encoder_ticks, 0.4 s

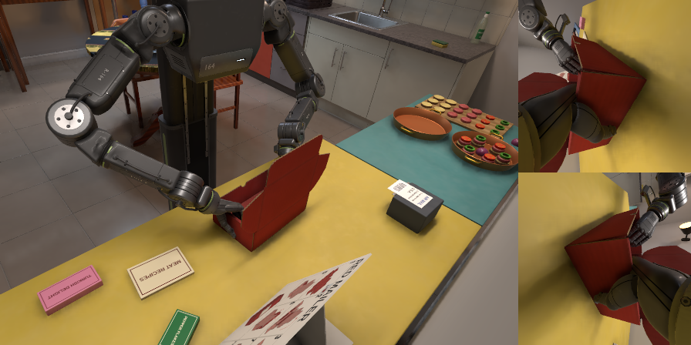R joints 25 60 -63 102 84 -23 -89, 440 -200 23, 55 4 -83, -9 100 -2, 3, tips 13 29 105, 18 44 105, 5 45 105, -10 45 102, -24 44 93. L joints 20 34 -65 109 15 -41 -24, 416 24 22, 55 6 -83, -11 99 0, 13, tips 12 -22 105, 17 -48 105, 3 -49 105, -11 -46 102, -23 -47 92. Torso joints 805. Base. Camera 916 -618 718, -56 57 -61, 66 74 8
2329,2727,1334,3209,3004,1785,1037,3,13,29,105,18,44,105,5,45,105,-10,45,102,-24,44,93,2280,2434,1313,3287,2220,1579,1776,13,12,-22,105,17,-48,105,3,-49,105,-11,-46,102,-23,-47,92,805,0,0,2048

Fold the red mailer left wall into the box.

2318,2720,1337,3192,3070,1800,956,0,18,68,82,16,26,95,4,35,99,-10,40,100,-23,40,91,2274,2439,1316,3289,2207,1591,1775,3,14,-33,102,17,-40,104,3,-43,104,-10,-43,102,-23,-43,92,804,0,0,2048
